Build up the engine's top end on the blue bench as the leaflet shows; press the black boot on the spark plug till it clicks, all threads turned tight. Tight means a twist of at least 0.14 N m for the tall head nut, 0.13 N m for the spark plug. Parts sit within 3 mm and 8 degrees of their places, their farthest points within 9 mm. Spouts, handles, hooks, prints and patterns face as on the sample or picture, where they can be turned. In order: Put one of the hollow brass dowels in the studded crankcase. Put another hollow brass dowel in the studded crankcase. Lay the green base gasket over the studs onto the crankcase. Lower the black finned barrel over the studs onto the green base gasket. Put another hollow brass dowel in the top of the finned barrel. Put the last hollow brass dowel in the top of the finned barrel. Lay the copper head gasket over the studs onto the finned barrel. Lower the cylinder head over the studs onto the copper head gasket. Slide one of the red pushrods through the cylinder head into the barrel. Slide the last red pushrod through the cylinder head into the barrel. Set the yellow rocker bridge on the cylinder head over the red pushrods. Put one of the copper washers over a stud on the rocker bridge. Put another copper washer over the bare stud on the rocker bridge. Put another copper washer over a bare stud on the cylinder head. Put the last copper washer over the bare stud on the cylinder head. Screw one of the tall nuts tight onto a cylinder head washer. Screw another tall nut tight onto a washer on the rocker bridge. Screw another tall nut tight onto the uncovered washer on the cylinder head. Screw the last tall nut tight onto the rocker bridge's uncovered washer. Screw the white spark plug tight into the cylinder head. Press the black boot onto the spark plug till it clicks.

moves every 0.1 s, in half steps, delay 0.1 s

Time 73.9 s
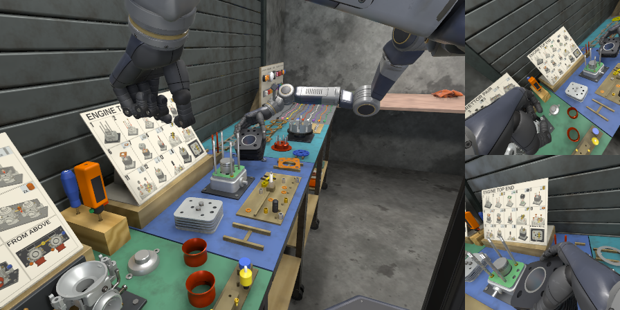C522 R514571496473571435408500539092t507485620i521585627m503599625r484598621l471614595e627544498 L479521339512598513572500431008t517469606i518437607m507456574r490460566l478461559e558495285

R488394479e484462534
R477404460t499512502r503481501e473464529
R465424439500502500500e461470521
R455446423e450476512
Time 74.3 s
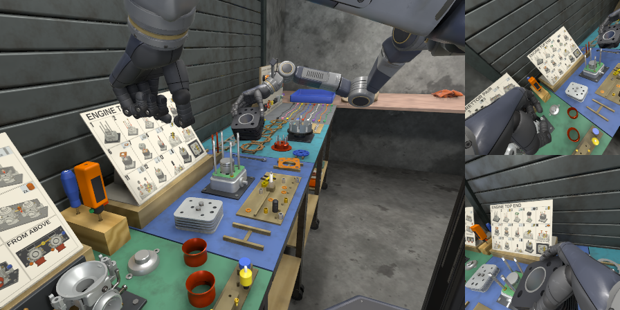C522 R510550492473571435408500539092t507485621i521585627m503600625r484599621l471614595e624537505 L479521339512598513572500431008t517469606i518437607m507456574r490460566l478461559e558495285

R448466415e441480503
R445476416499502502500e437482497
R453482422e442484492
R457496428e446488488
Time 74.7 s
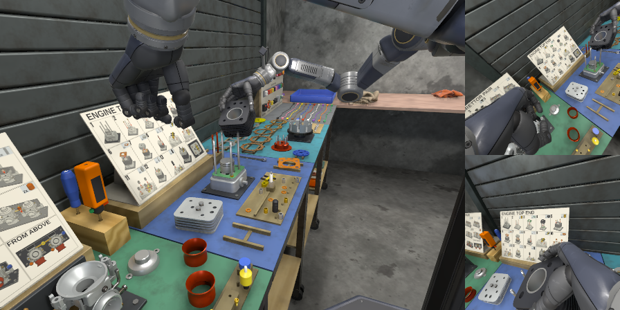C522 R499541474471571435409500540090t507485621i521585627m503596625r484598622l471614595e612532506 L479521339512598513572500431008t517469606i518437607m507456574r490460566l478461559e558495285

R471524455e468500487
R490534484
R504522500
hold
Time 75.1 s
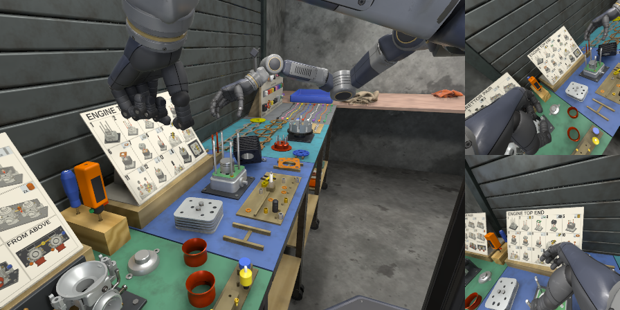C522 R492544463472571435408500540075t506497623i521585627m504588625r487580622l472614595e605532504 L479521338512598513572500431008t517469606i518437607m507456574r490460566l478461559e558495285

hold
R502498501
hold
hold
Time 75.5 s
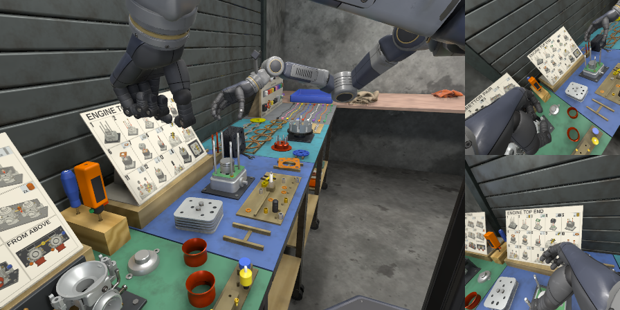C522 R493545463471571435409500540075t506497623i521585627m504588625r487580622l472614595e605532503 L479521339512598513572500431008t517469606i518437607m507456574r490460566l478461559e558495285

hold
hold
hold
R503506521505500498500t506502501i500508499m500505500r500508500l500496503
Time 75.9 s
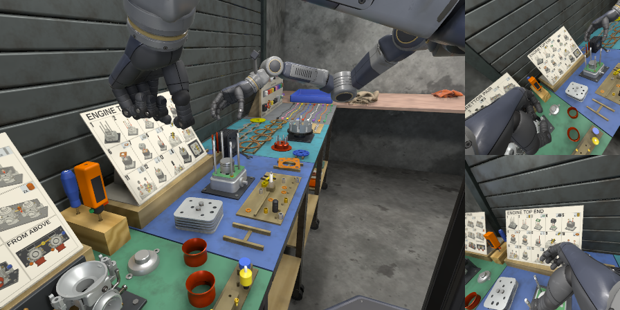C522 R492545463471571435408500540075t506497623i521585627m504588625r487580622l472614595e605532503 L479521339512598513572500431008t517469606i518437607m507456574r490460566l478461559e558495285

R500514547513502495500t509496502i500515499m500512500r501519499l500488509
R498522570522502491500r501519499
R499530586528502489500r501513499
R500534593528502489500l500495503e493470519
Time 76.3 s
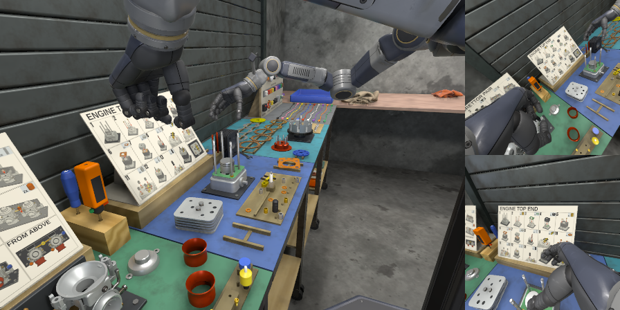C522 R492548473474578443409499541089t514494624i521598626m504598625r487596622l472605602e605530505 L479521339512598513572500431008t517469606i518437607m507456574r490460566l478461559e558495285

R499534595528504489500e491468518
R497532594529504490500e488470512
R498534592530502488500
R498536592530502488500
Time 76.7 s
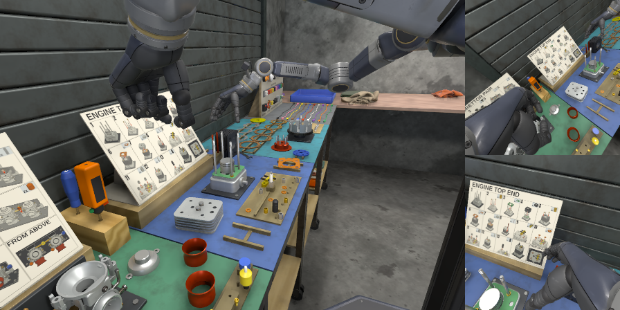C522 R491557494480590462410498543092t515493625i521600626m504600625r488600622l472600605e603523509 L479521339512598513572500431008t517469606i518437607m507456574r490460566l478461559e558495285

R497534594529504490500
R498534592529504490500
R496534591529502490500e470476497
R497534585528502489500
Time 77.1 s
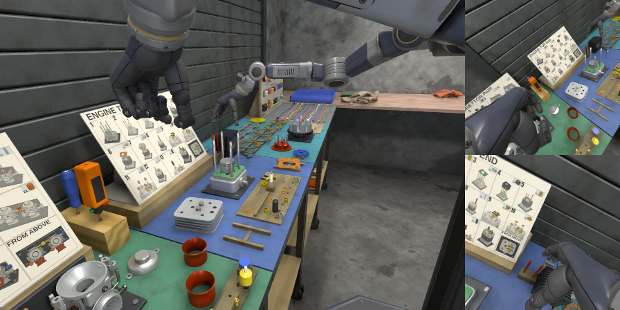C522 R490565516488598483410497544092t515493625i521600626m504600625r488600622l472600605e599519509 L479521339512598513572500431008t517469606i518437607m507456574r490460566l478461559e558495285

R498532574525504490500
R501530549518502495500
R502526523
R503516508503500499500
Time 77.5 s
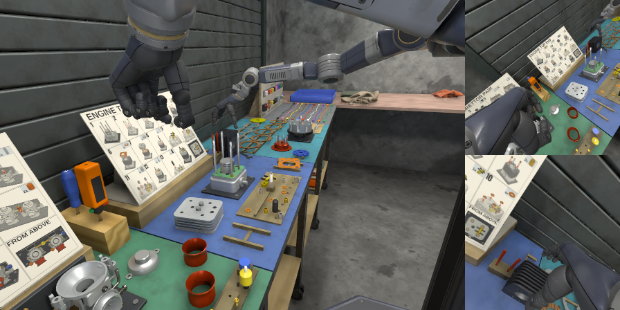C522 R489573533495600501411495545092t515493625i521600626m504600625r488600622l472600605e593516507 L479521339512598513572500431008t517469606i518437607m507456574r490460566l478461559e558495285

hold
hold
hold
hold
hold
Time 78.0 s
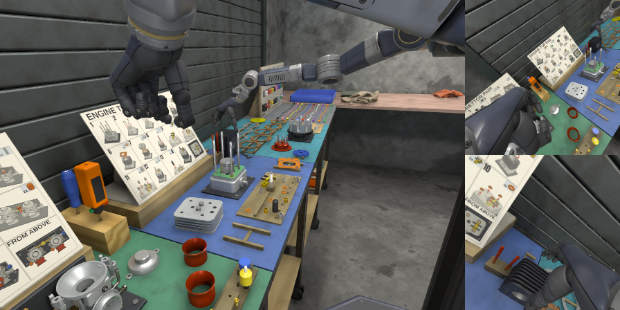C522 R489575534496600502411495544092t515493625i521600626m504600625r488600622l472600605e592516506 L479521339512598513572500431008t517469606i518437607m507456574r490460566l478461559e558495285

R504498497
hold
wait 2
R505508503499506497500
R509518504498510495500
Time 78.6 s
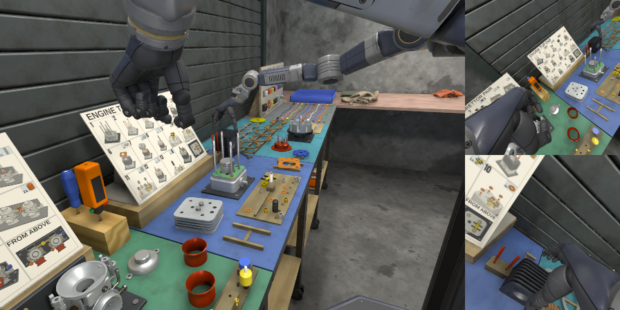C522 R489575533496600502411495544092t515493625i521600626m504600625r488600622l472600605e592517506 L479521339512598513572500431008t517469606i518437607m507456574r490460566l478461559e558495285

R508526502497506496500
R506532501
R504530500
R504524500
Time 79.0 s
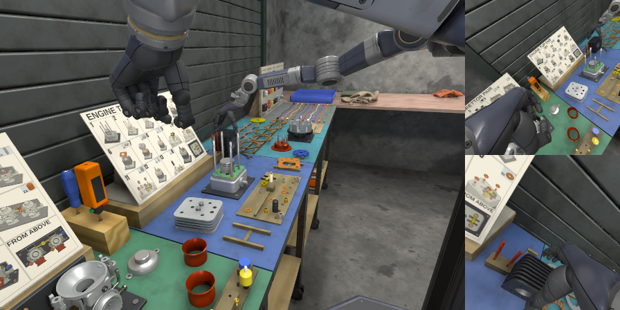C522 R490581534498600501413498549092t515493625i521600626m504600625r488600622l472600605e590518504 L479521339512598513572500431008t517469606i518437607m507456574r490460566l478461559e558495285

R504514502
R503504499
hold
hold
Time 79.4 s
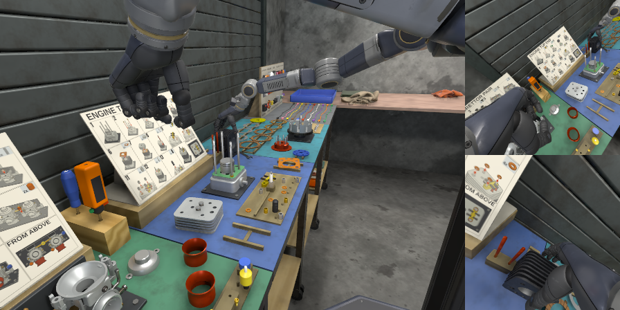C522 R490584534498600501413498549092t515493625i521600626m504600625r488600622l472600605e590519503 L479521339512598513572500431008t517469606i518437607m507456574r490460566l478461559e558495285

Rt500503500i500496500m500495500r500496500l500497502
Rt500504500r500495500
Ri500496500m500495500r500495500l500497502
Rt500503500i500496500m500495501r500495500
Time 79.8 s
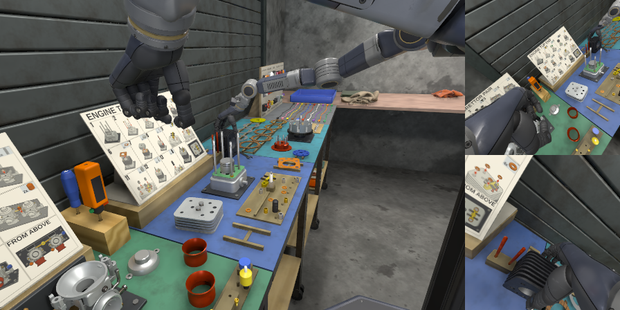C522 R490584534498600501413498549085t515496625i521596626m504596625r488596622l472597606e590519503 L479521339512598513572500431008t517469606i518437607m507456574r490460566l478461559e558495285

Rt500504500i500496500m500495500r500495500l501498501
Ri500496500m500495500r500495500l501495502
Rt500503500i500496500m500495500r500495500l500495502
Rt500503500i500496500m500495500r500495500
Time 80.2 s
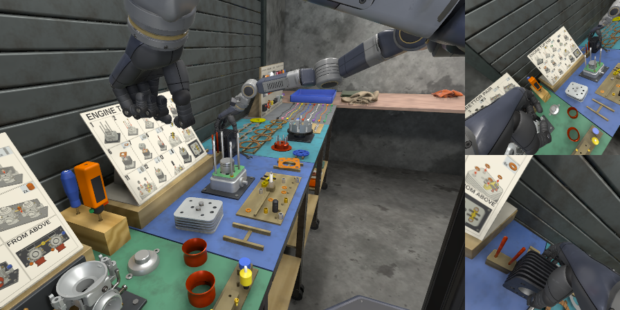C522 R490584534498600501413498549075t515501625i521592626m504590625r488591622l473593608e590519503 L479521339512598513572500431008t517469606i518437607m507456574r490460566l478461559e558495285

Rt500503500i500496500m500495500r500495500l500495501
Rt500503500i500496500m500495500r500495500l500495500
Rt500503500i500496500m500499500r500495500l500496500
R504498500t500503500i500496500m500501500r500501500l500496500
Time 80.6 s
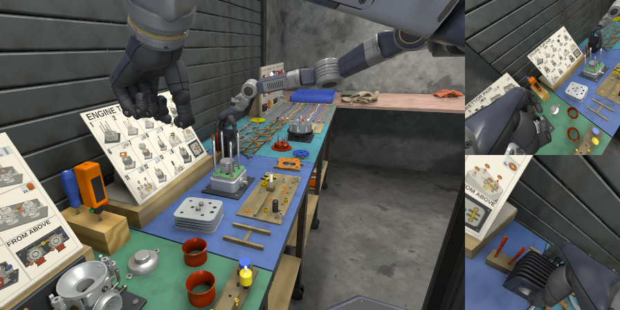C522 R490584534498600501413498548067t515504625i521587626m504586625r488586622l473586609e590519503 L479521339512598513572500431008t517469606i518437607m507456574r490460566l478461559e558495285

Rt500503500i500496500m500501500r500501500l500494500
Rt500503500i500501500
Rt500503500i500501500l500501500
Rt500507500i500496500m500498500r500499500l501500500
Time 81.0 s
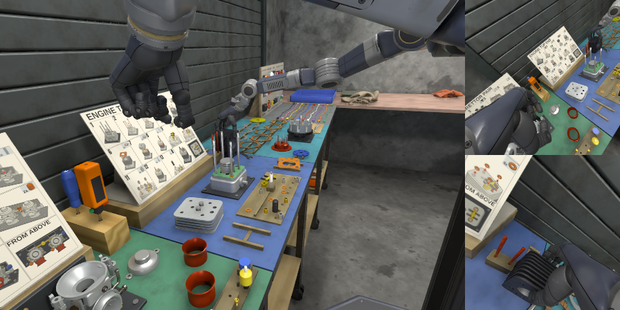C522 R490584534498600501413498548065t515506625i521585626m504587625r488586622l472582609e590519503 L479521339512598513572500431008t517469606i518437607m507456574r490460566l478461559e558495285

Rt501524497i499486499m500493499r500497500l501499500
Rt502540491i499477497m500488498r500495500l500497500
Rt503544489i499475496m500488498r500494500l500496501
Rt503546487i500472495m500486498r500494500l500495501
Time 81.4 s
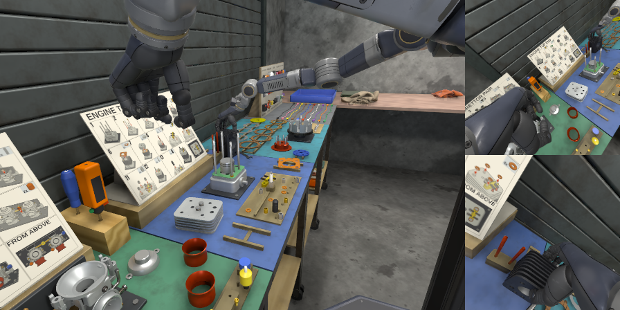C522 R491584534498600501413498548059t516510625i521584626m504584625r488584622l472583609e590519503 L479521339512598513572500431008t517469606i518437607m507456574r490460566l478461559e558495285

hold
Rr500494499l500497500
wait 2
R502490501
R502482501
R502476501t501546486m501486497l501496500
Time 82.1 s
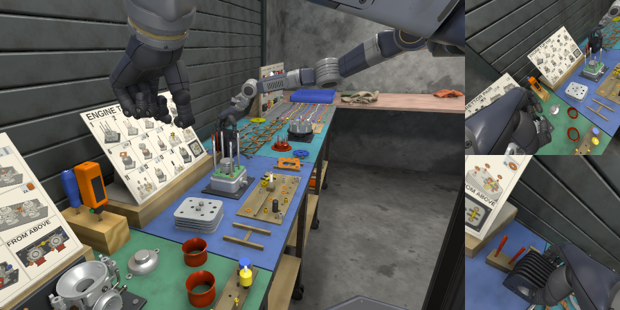C522 R491584534499600501413499548058t517510625i521584626m504583625r487583621l472582609e590519503 L479521339512598513572500431008t517469606i518437607m507456574r490460566l478461559e558495285

R501470498
R501472498
hold
R501478498
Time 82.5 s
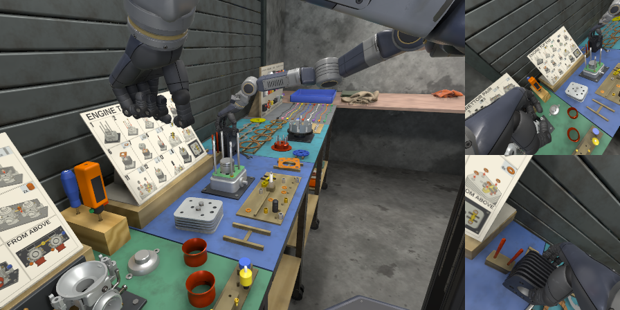C522 R491582534499600500413499548058t517510625i521583626m504583625r487583621l473581609e591519504 L479521339512598513572500431008t517469606i518437607m507456574r490460566l478461559e558495285

hold
hold
R515484492e509496509
R526478483t499546486m500487497e524498518
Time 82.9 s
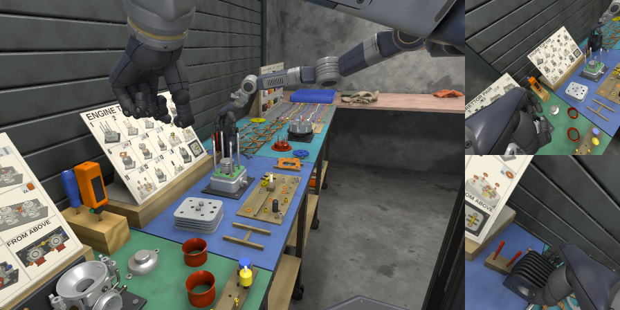C522 R490580534498600501413498549058t517510625i521583626m504583625r487583621l473581609e591518504 L479521339512598513572500431008t517469606i518437607m507456574r490460566l478461559e558495285

R537478478e536504522
R545484471e544512519
R543488465500504500500e540514515
R538490463500508500500e531512508
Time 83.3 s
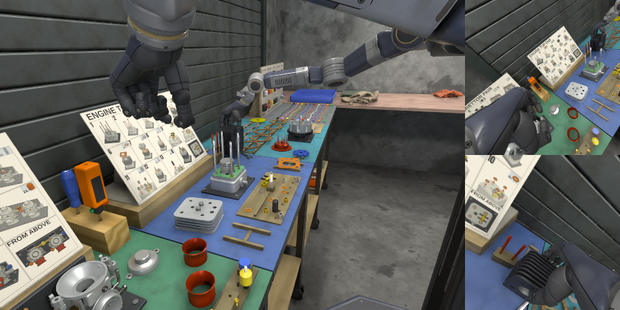C522 R497578530498600501413498549058t516510625i521583626m504583625r487583621l472581609e600520509 L479521339512598513572500431008t517469606i518437607m507456574r490460566l478461559e559495285

R528490465500518500500e515510501
R519492469500528500500e498508495
R514492471500532500500e488506492
R515492469500534500500e483506490
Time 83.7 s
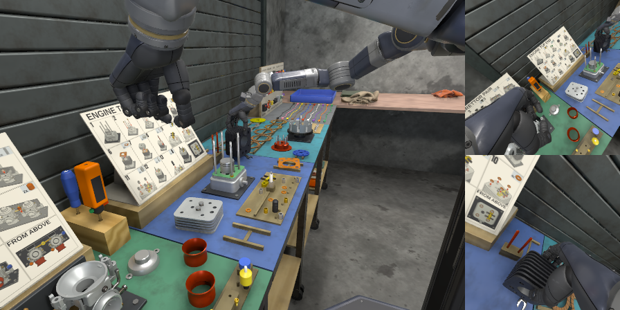C522 R503578523498600501420498560059t516509625i521583626m504583625r487583621l472581609e605523510 L479521339512598513572500431008t517469606i518437607m507456574r490460566l478461559e558495285

R513490468500536500500e477506487
R513490468500536500500e474504485
R515490469502536501500e473504483
R515492469502536501500e471504482
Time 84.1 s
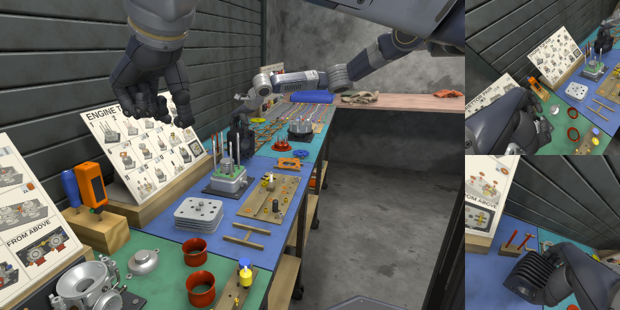C522 R506578516498600501439498580058t516509625i521583626m504583625r487583621l472581609e602525507 L479521339512598513572500431008t517469606i518437607m507456574r490460566l478461559e558495285

R513492468500536500500e467502480
R513492468501536498500e464500478
R515492469501536498500e465502476
R515492469500536500500e467502476
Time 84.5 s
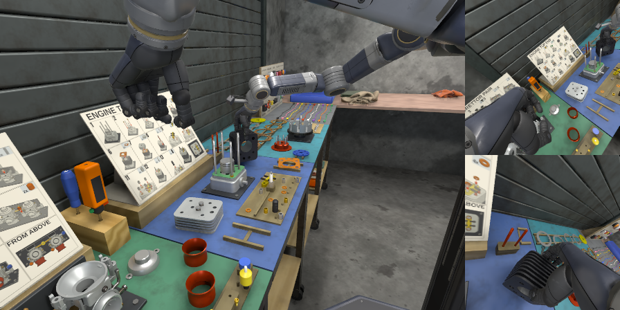C522 R508578510499600503464497593058t516509625i521583626m504583625r487583621l472581609e596527502 L479521339512598513572500431008t517469606i518437607m507456574r490460566l478461559e558495285

R515492469502536501500e466500473
R515492469502536501500e466500473
R515492469500534500500e466498473
R514490471500534500500e467498471
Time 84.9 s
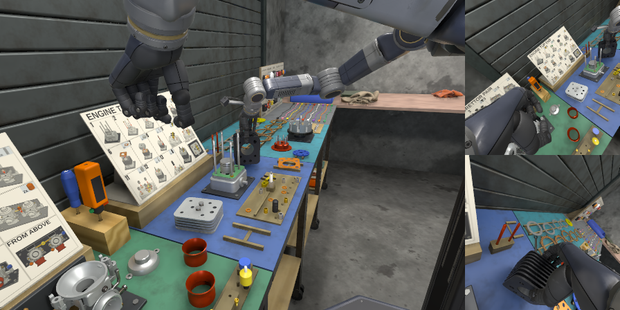C522 R511579503499600504491496600058t516509625i521583626m504583625r487583621l472581609e590528497 L479521339512598513572500431008t517469606i518437607m507456574r490460566l478461559e558495285

R514492471500534500500e467496471
R513492473500532500500e469496472
R510492478500526500500e474496476
R510492485500520500500e480496482
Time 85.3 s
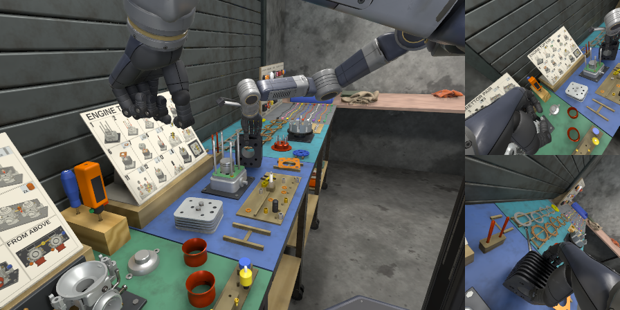C522 R513579496500600504518496598059t516509625i521583626m504583625r487583621l472581609e584528491 L479521339512598513572500431008t517469606i518437607m507456574r490460566l478461559e558495285

R508496488500516500500e485496486
R507500490500510500500e488498488
R506504496t499547486r501494500l500496501e493500492
R504506500e496502494
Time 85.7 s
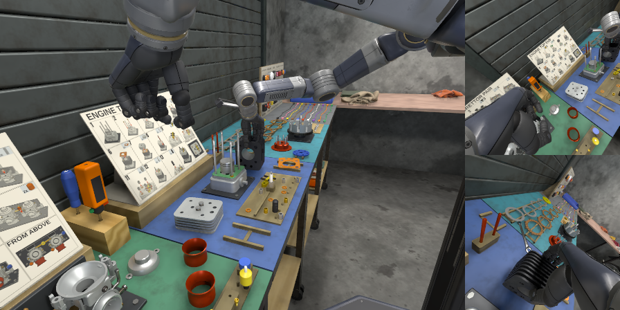C522 R514580493500600504530496595059t516509625i521583626m504583625r487583621l472581609e581528487 L479521339512598513572500431008t517469606i518437607m507456574r490460566l478461559e558495285

R504506500e495500496
R503502499500500500500t499546486l500497500e495498496
R504500500e495500496
R504500500e496498498
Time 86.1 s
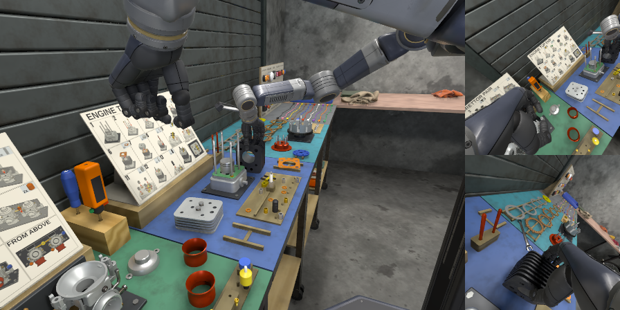C522 R514583493500600504530496595059t515509625i521583626m504583625r488583622l472582609e581529486 L479521339512598513572500431008t517469606i518437607m507456574r490460566l478461559e558495285

Re496498498
hold
hold
R503496499t501547487i499474495r501495499l500496501
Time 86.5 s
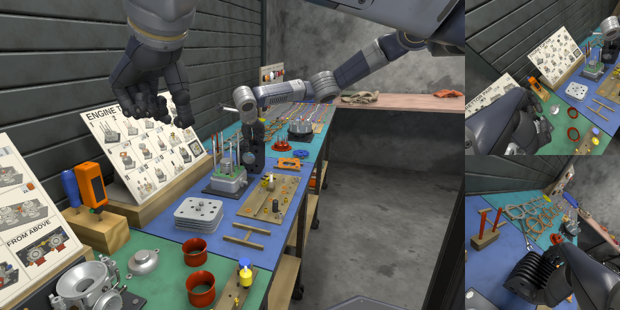C522 R514584493500600504530496595058t514509625i521583626m504583625r488583622l472583609e582530486 L479521339512598513572500431008t517469606i518437607m507456574r490460566l478461559e558495285

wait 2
R504498500
Rt502547487l500497500
hold
R504492500
hold
R502492501
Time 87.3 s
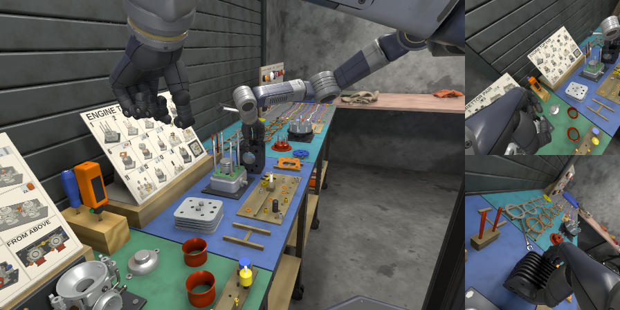C522 R514584493500600504530496595058t514509625i521583626m504583625r488583621l472582609e582530486 L479521339512598513572500431008t517469606i518437607m507456574r490460566l478461559e558495285

hold
R504490500500500500500
hold
Rt503547487r500495500l500496500
hold
Rt503545488i500475496m501488498
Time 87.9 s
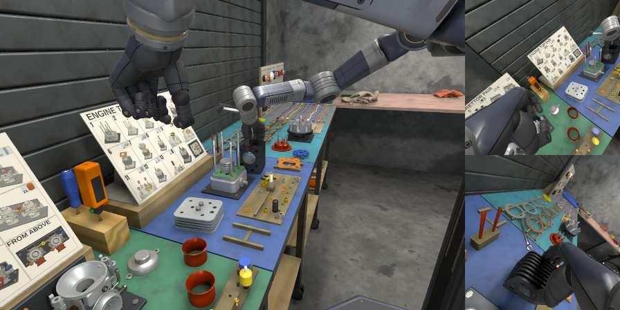C522 R515584493501600504530496595058t515509625i521583626m504583625r488583622l472582609e582530486 L479521339512598513572500431008t517469606i518437607m507456574r490460566l478461559e558495285

R502498501t500523497i500488499m500494499r500498500l500499500
Rt499500500i500501500m500501500r500501500l500501500
Rt499498500i500502500m500502500r500502500l500501500
Rt499497500i500503500m500503500r500503500l500503500
